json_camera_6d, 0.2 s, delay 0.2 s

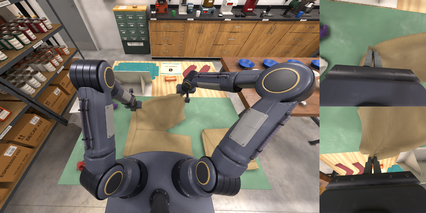R 159 -89 751, -1 20 98, -100 0 -1, 4. L -183 8 840, 0 21 98, 100 0 -1, 5. Base. Head 0 55. Camera 1592, 0 -57 -82
{"right": {"position": [0.159, -0.089, 0.751], "rotation": [0.004, 0.980, -0.201, -1.000, 0.002, -0.009], "gripper": 0.004}, "left": {"position": [-0.183, 0.008, 0.840], "rotation": [0.003, -0.977, 0.214, 1.000, 0.002, -0.005], "gripper": 0.005}, "base": [0.000, 0.000, 0.000], "head": [0.000, 0.960]}

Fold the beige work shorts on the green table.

{"right": {"position": [0.158, -0.074, 0.704], "rotation": [0.003, 0.992, -0.129, -1.000, 0.002, -0.009], "gripper": 0.000}, "left": {"position": [-0.184, 0.008, 0.822], "rotation": [0.001, -0.990, 0.139, 1.000, 0.000, -0.004], "gripper": 0.002}, "base": [0.000, 0.000, 0.000], "head": [0.000, 0.960]}
